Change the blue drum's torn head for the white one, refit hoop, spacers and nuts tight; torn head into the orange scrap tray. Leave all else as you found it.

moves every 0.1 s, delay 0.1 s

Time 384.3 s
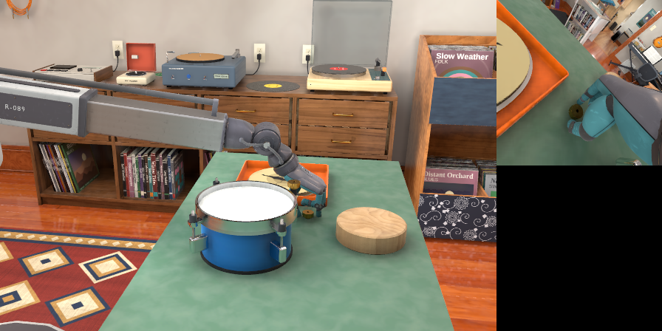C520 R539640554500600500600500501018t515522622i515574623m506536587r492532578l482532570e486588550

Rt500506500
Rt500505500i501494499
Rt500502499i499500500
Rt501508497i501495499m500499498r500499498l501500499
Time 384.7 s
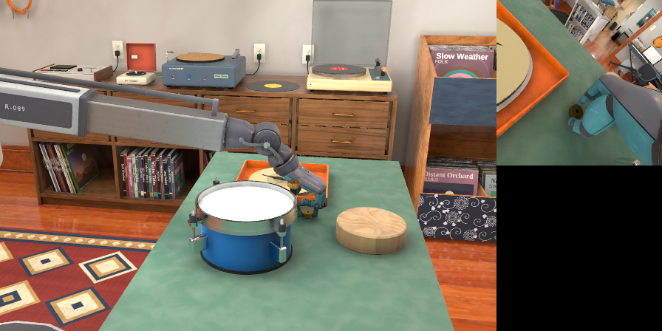C520 R539640554500600500600500501009t515527622i516565623m506536587r492532578l482532570e486588550

Rt502513496i502488498m500498496r500499496l501499496
Rt501514496i502485497m500498496l502499496
Rt501513496i502485497m500498496r500499496l502499496
Rt501515495i502484496m500498496r500499496l501499496
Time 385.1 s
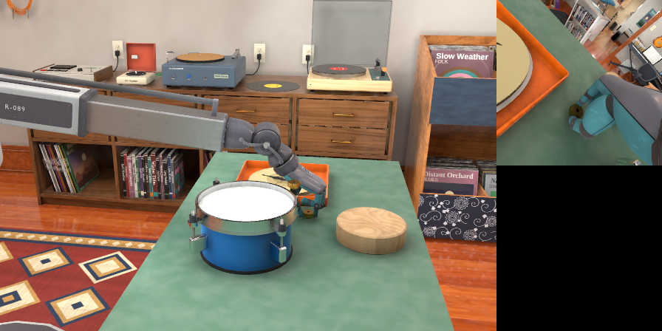C520 R539640554500600500600500501006t515529621i516565623m506535583r492531575l483532567e486588550

Rm500499496r500499496l501499496
Rt502516495m500499496r500499496l501499496
Rm500499496r500499496l501500496
R500500500m500499496r500499496
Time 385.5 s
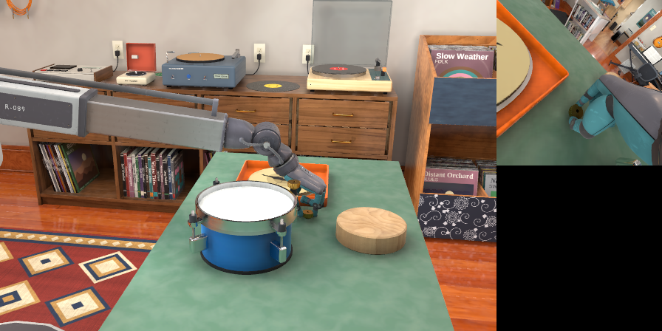C520 R539640554500600500600500501005t515529622i516564622m506533579r492530571l484530562e486588550

R500492500m501499496r500499496l500500498
R500482499500499500500m501499496r500499496l500500498
R499471497500498500500m500499496r500500496
R498463494500497500500
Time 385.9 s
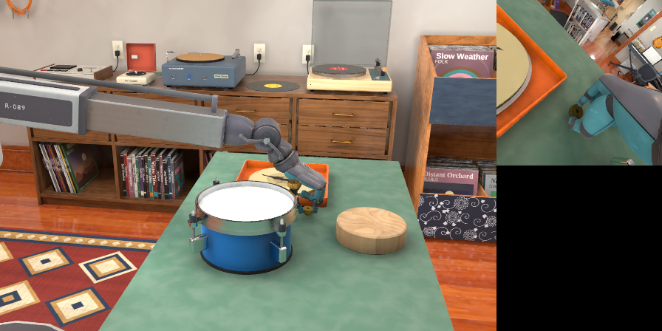C520 R538636554500600500600500501005t515529622i516564622m507532574r492529568l484530558e485585550

R497455487500495500500m500500497r500500497
R494450480500494500500
R492451474500494500500
R490454468500493500500
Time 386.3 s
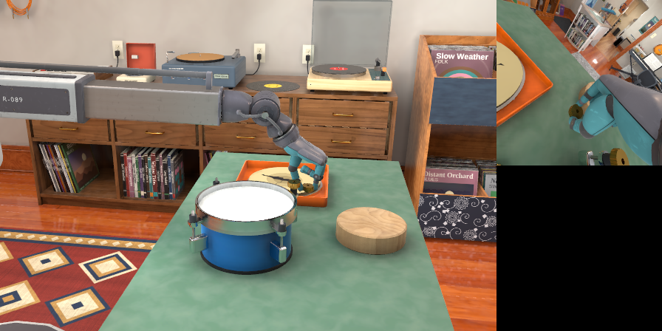C520 R537617548500600500600500508005t515528622i516564622m507532571r492528565l483530557e484568544

R488459462500493500500
R487463457500493501500
R486470453500493501500
R485476449500493500500
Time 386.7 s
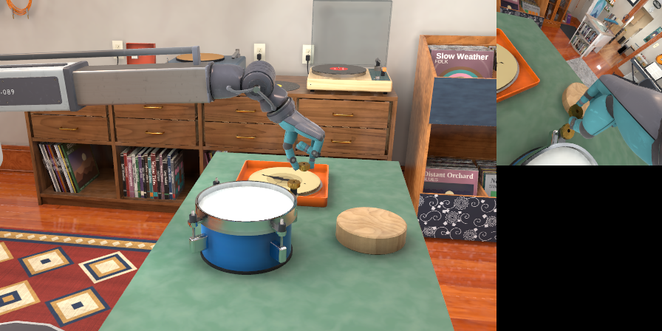C520 R532599533500600500598500518005t515528622i516564622m507532571r492528565l483530557e480552528

R483483447501493500500
R483491445500493500500
R483499444500493500500
R483506446500493500500
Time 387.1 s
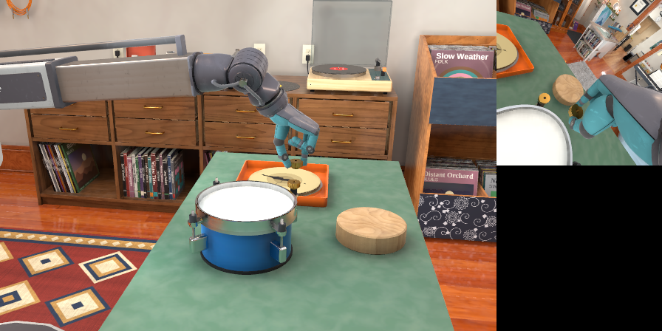C520 R525591510501600500596499528005t515528622i516564622m507532571r492528565l483530557e475545506

R485514452500495501500
R488519461500496501500
R492521474500497500500
R495519484499498500500
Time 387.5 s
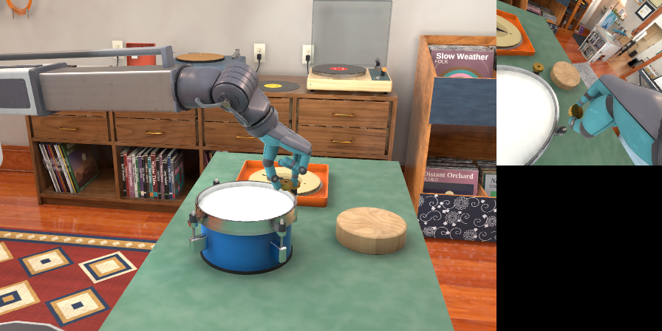C520 R518595489500600500593500536005t515528622i516564622m507532571r492528565l483530557e471549486

R498511493
hold
R500501501500500500500
hold
R500502500
R500504500
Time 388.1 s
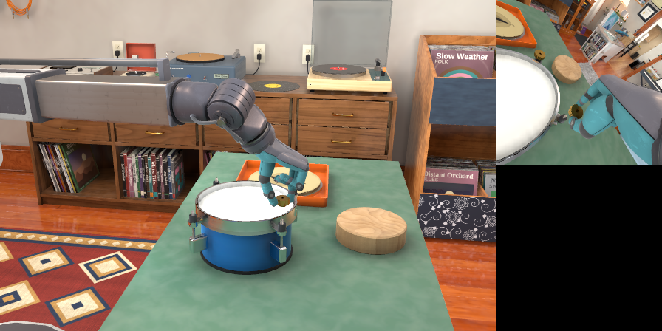C520 R517600485500600500593500538005t515528622i516564622m507532571r492528565l483530557e470553482

R500505501
R500506501
R500506501
R500507501
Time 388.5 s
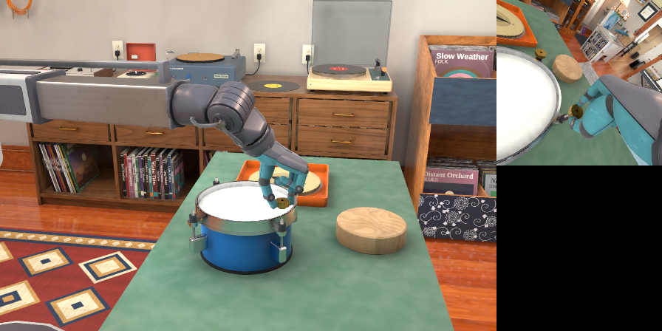C520 R517602485500600500593500538005t515528622i516564622m507532571r492528565l483530557e470555482

R500507501
R500506500
R500506500
R500507501
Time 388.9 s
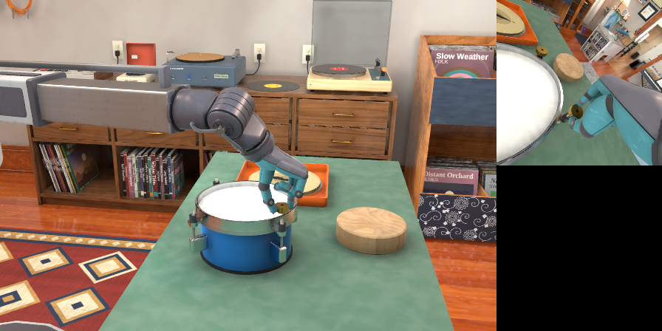C520 R517604485500600500593500538005t515528622i516564622m507532571r492528565l483530557e469557482

R500507501
R500507500t503516495i502486496r500501498l500501500
R500507500
R501507500
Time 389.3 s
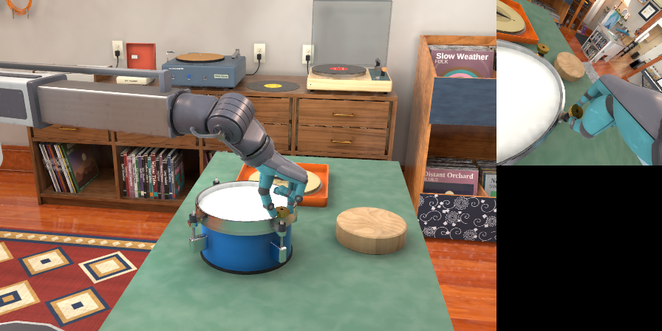C520 R517607485500600500593500538005t515528622i515564622m507532571r492528565l483530557e469559482

R501506500
hold
hold
R500501501
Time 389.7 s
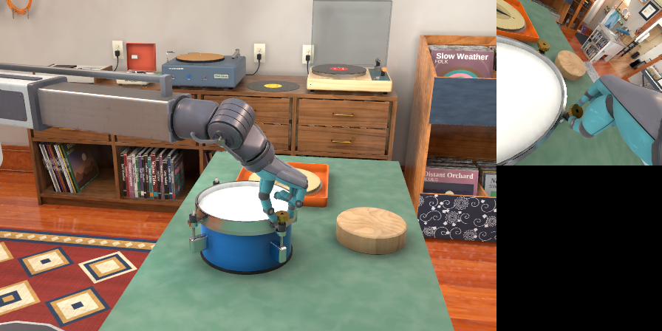C520 R517609485500600500593500538005t516529622i515564622m507532571r492529564l483531556e470561482

hold
hold
hold
hold
R500501501
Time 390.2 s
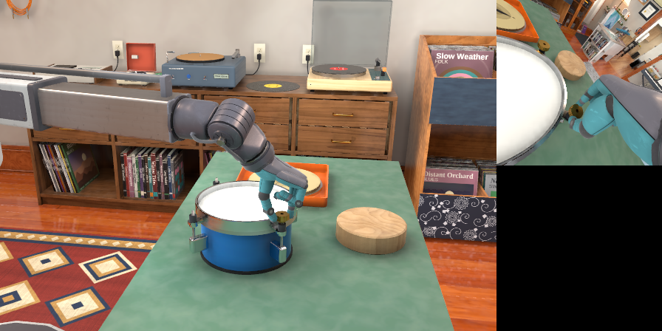C520 R517609485500600500593500538005t516529622i515564622m507532571r492529564l483531556e469561482

hold
hold
R500501501500521500500
R500501501500542501500
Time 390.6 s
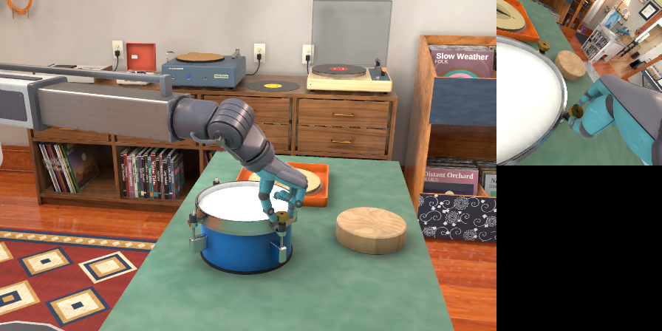C520 R517609485500600500594500535005t516529622i515564622m507532571r492529564l483531556e469561482

R499500501500551501500
R500500501499549500500t503511497i502489498
R500500501499531499500t501504499i500496499
R500499501499512499500t500499500i500499500r500500501
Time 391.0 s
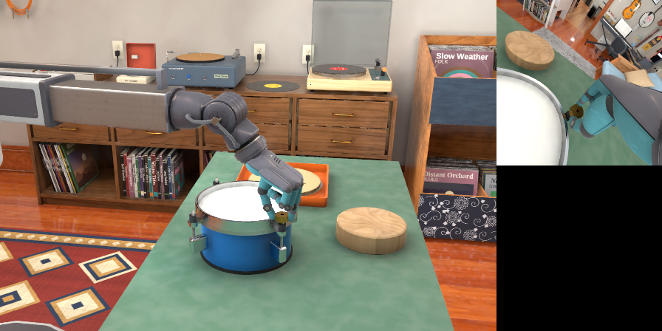C520 R517609485500600501595500468005t514529622i516565623m507532570r492529564l483531556e466561498

R500498501i500500499r500500501
R500497501t501499500i500501500r500500499
R497498501i500499500r500500499
R494500500i500499500
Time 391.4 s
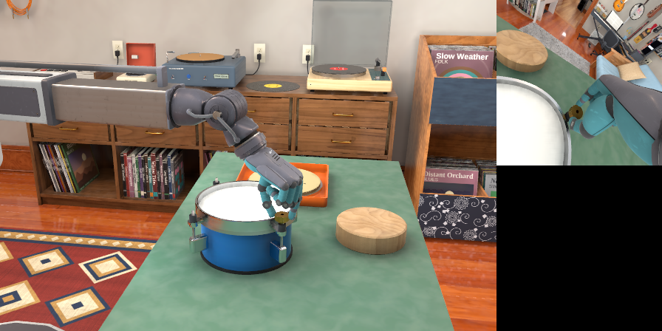C520 R517608486500600500593500463007t514528622i515568622m507532570r492529565l483531556e465560501

R487501495
R484501489i501495499
R500501485i501491499
R520502487i501489499
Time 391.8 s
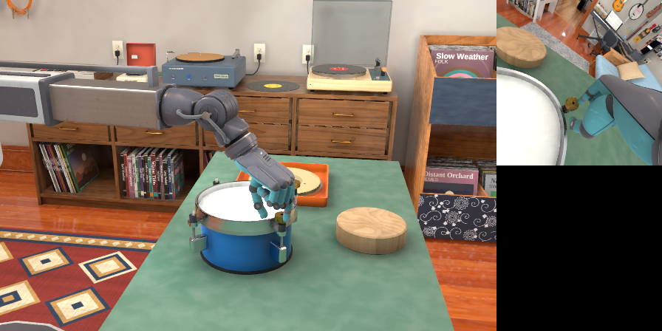C520 R512607483501600500593500463009t515528622i515572623m507532570r493529564l483531556e461560499

R521502501t500499500i500495500m500500502r500500501l500500501
R511501517t500497500i500502500m500500503r499501505l500499505
R511501523m499502510l500500504
R515501521t507501500r499501505
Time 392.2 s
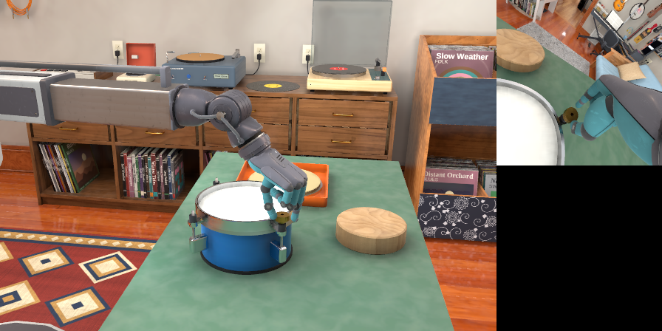C520 R519607485500600500593500464013t508521622i515566623m507532572r492529567l483531559e468560499

R500502517t508507499l500500502
R480501514t505509499r500500502l500500502
R479501499t501503500i500501500m500501503r500500504l499501504
R489501483t499501500i499502500m500501503r500500505l499502505
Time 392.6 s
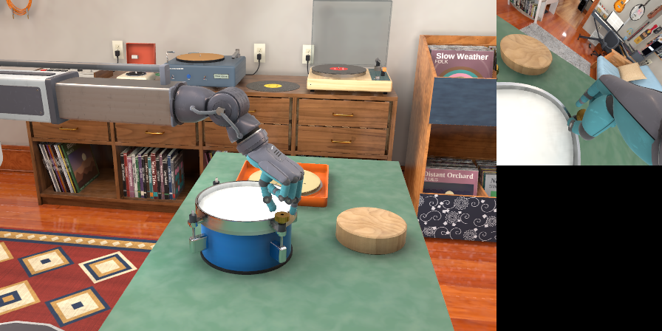C520 R516607491500600500593500464010t517525622i516567623m506534580r492530571l483531562e466560505

R490502478t498499500m500502505r500501505l500501507
R485502480500501501500
R500502483
R520501487i500494499
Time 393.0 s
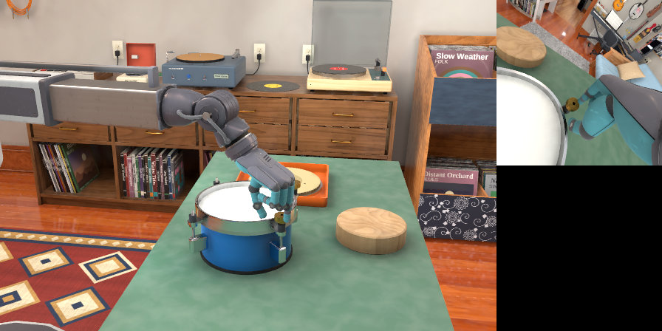C520 R512608483500600500593500463014t515525622i514573623m506536585r492531577l482532568e461560499

R521501502l500500501
R511501518i501500500m500500501l500500502
R511501523i500501500
R515502520t506504500
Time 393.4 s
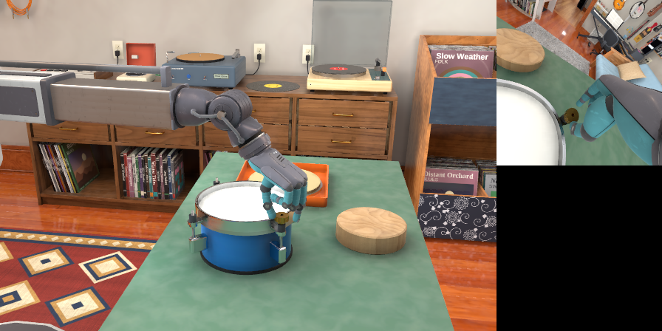C520 R519608485500600500593500463018t510520622i515569623m506536586r492531577l482532569e468560499

R499502517t507508499i500501500
R480501513t504509499
R480500498t501502500r499500500
R490501482t499500500l500501501
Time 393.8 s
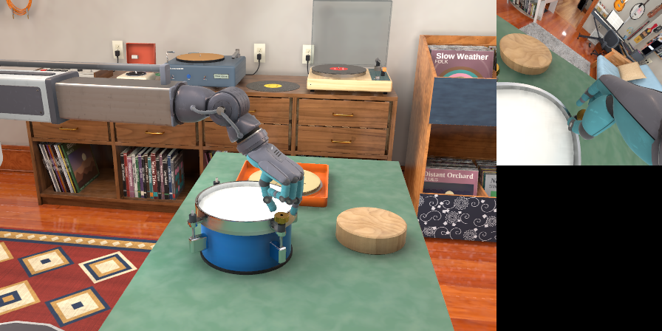C520 R516608491500600500593500463011t517526622i515570623m506536586r492531577l482532570e466560505

R489502479t498498500
R486502483
R501502484i499495500
R520502487i500492500
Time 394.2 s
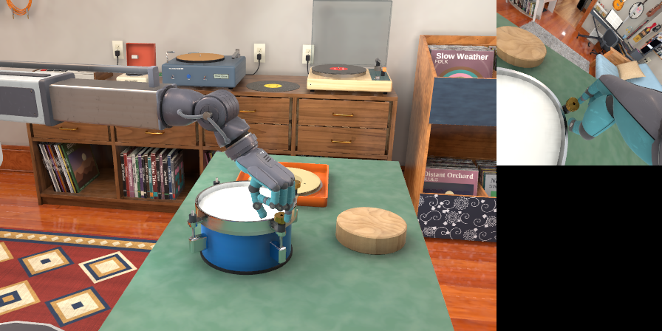C520 R512608483500600500593500463015t515525622i515574623m506536586r491531578l481532570e461560499

R520501502i500497500
R511501518
R512501522i500501500
R515501520t506505500
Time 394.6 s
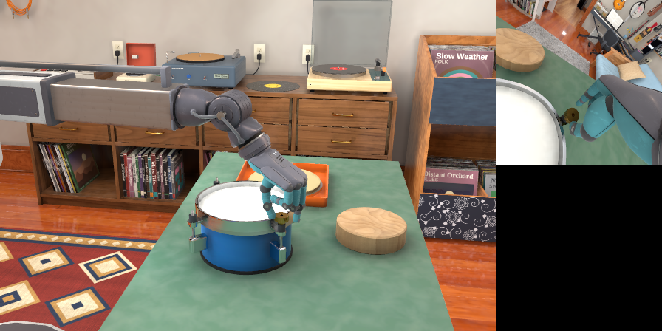C520 R519608485500600500593500463018t510520622i515569623m506536586r491531578l481532570e468560499

R499501517t507509500
R480501514t504509499
R480501499t500502500
R490501483t499499500
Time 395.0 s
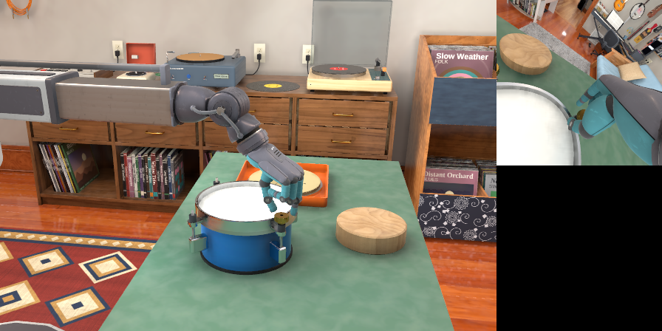C520 R516608491500600500593500463011t517527622i515570623m506536586r491531578l481532570e466560505

R489502478t498498500
R483502482
R486501490
R494501498i500493499
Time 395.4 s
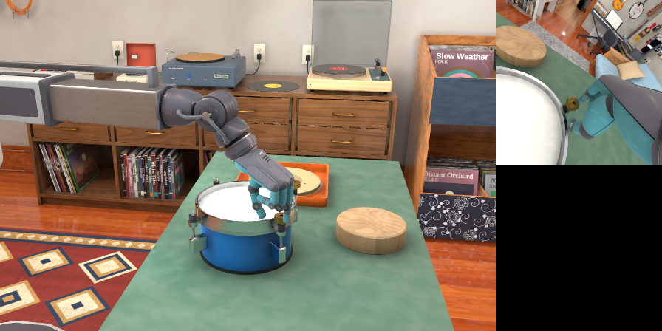C520 R511608483500600500593500463015t515525622i515575623m506536586r491531578l481532570e461560499

Ri501494499
Ri501495499
R503501500
R515501494
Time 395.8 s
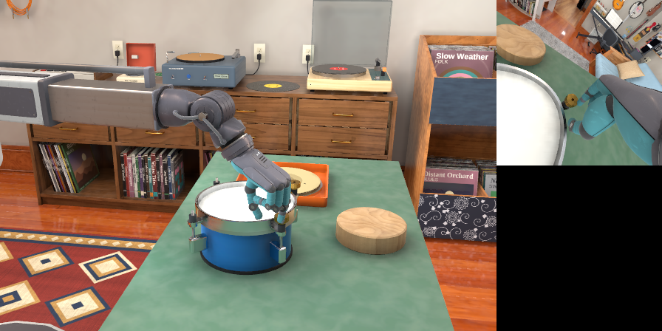C520 R510608483500600500593500463013t515525622i515570622m506536586r491531578l481532570e460560499

R525501490
R521502502
R510501517i500502501
R511501522
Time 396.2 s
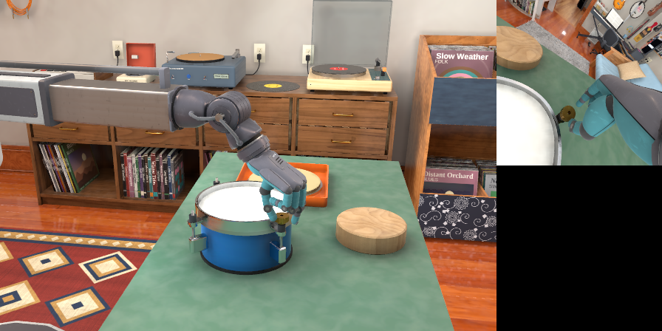C520 R518608482499600500593501463013t511523622i515567622m506536586r491531578l481532570e467560497

R515501520t505503500i500502501
R499501517t506507499
R480501513t504508499
R479501498t501502500
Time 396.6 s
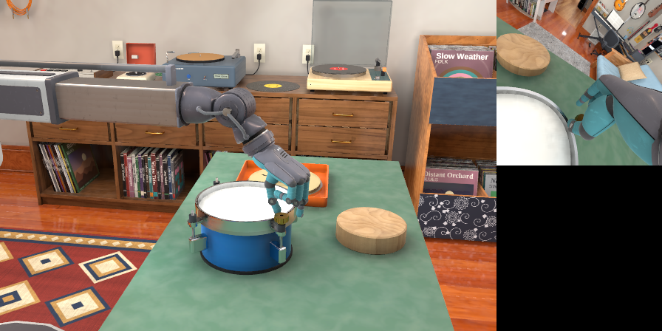C520 R519608490500600500593500463013t516525622i515570623m506536586r491531578l481532570e469560504

R490502483t499500500
R490502479
R485501481i499498499
R500501483i499494499
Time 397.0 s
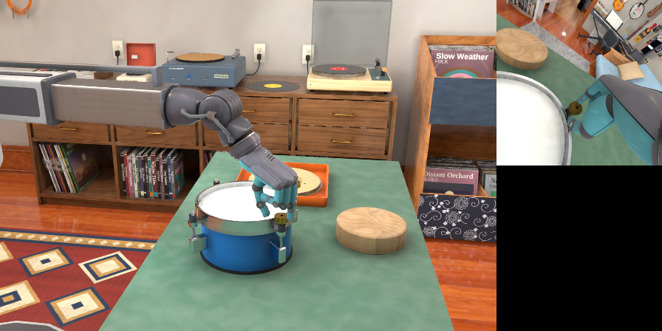C520 R513608484500600500593500463015t516526622i516576623m506536586r491531578l481532570e463560501

R520501487i500493499
R521502502
R511502518i500501500
R511501522
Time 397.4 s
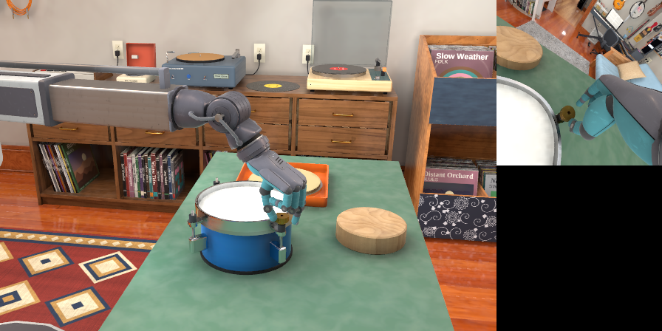C520 R518608482500600500593500463013t511524622i515568622m506536586r491531578l481532570e467560497

R515501520
R500501517t506507499
R480501514t504508499
R479501498t501502500
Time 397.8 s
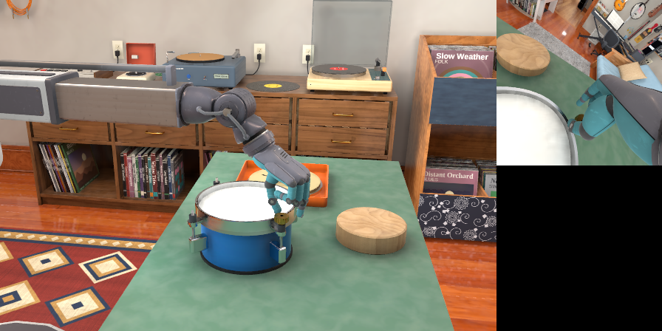C520 R519608490500600500593500463013t515525622i515570623m506536586r491531578l481532570e469560504

R490502482t499500500
R490502479
R485502482t499499500
R501501483i499494500
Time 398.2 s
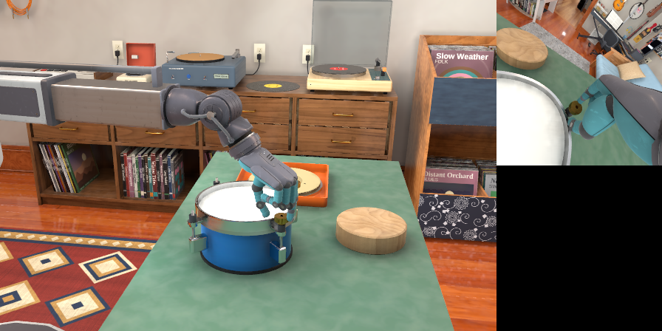C520 R513608485500600500593500463016t515526622i515576623m506536586r491531578l481532570e463560501

R520501487i500492500
R521501502i500497500
R511501518
R511501522i500501500
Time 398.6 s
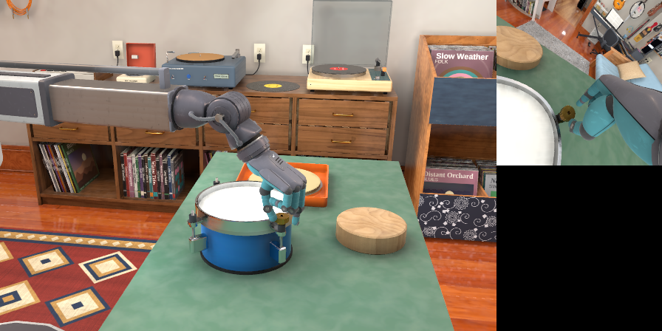C520 R518608482500600500593500463014t511523622i515569623m506536586r491531578l481532570e467560497

R515502520
R499502517t506507500
R480502514t504508499
R479501498t501502500
